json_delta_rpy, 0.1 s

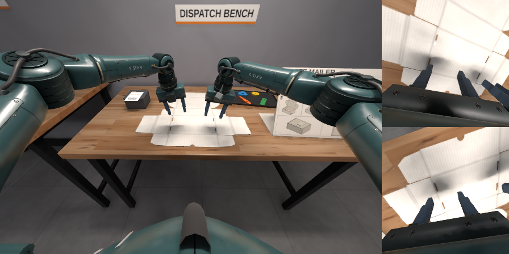R 600 -92 869, 6 14 -99, 8 99 14, 59. L 609 77 881, 12 -15 -98, 11 -98 17, 60. Base. Head 1 40. Camera 114 2 1200, 76 2 -64, 2 -100 0

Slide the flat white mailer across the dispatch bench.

{"right": {"position": {"x": 1.6, "y": 0.3, "z": 0.0}, "rotation": {"roll": -1.8, "pitch": -0.1, "yaw": 1.1}}, "left": {"position": {"x": 0.5, "y": 1.8, "z": -1.4}, "rotation": {"roll": 1.5, "pitch": 0.0, "yaw": -1.4}}}
